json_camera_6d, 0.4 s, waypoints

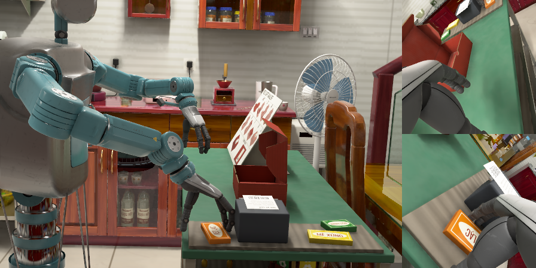R 11 227 1399, -2 99 10, 98 0 18, 94, tips 15 -7 124, 22 100 125, 4 104 125. L -25 44 1925, -3 98 19, -59 -17 79, 90, tips 15 6 124, 21 -100 125, 4 -99 125. Base. Camera 510, 4 -98 -19
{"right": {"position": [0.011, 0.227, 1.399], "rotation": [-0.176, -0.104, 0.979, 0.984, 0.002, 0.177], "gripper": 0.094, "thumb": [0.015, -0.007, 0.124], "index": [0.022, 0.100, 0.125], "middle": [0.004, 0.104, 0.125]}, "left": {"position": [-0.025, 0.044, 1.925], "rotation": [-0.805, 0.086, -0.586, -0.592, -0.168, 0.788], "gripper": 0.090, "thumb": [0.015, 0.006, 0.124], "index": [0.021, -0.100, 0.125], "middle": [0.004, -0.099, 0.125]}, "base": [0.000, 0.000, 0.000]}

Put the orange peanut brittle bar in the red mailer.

{"right": {"position": [0.013, 0.230, 1.383], "rotation": [-0.174, -0.105, 0.979, 0.984, 0.003, 0.176], "gripper": 0.084, "thumb": [0.015, 0.000, 0.125], "index": [0.021, 0.101, 0.126], "middle": [0.004, 0.096, 0.125]}, "left": {"position": [-0.025, 0.044, 1.925], "rotation": [-0.805, 0.087, -0.586, -0.592, -0.168, 0.788], "gripper": 0.091, "thumb": [0.015, 0.006, 0.124], "index": [0.021, -0.100, 0.125], "middle": [0.004, -0.100, 0.125]}, "base": [0.000, 0.000, 0.000]}
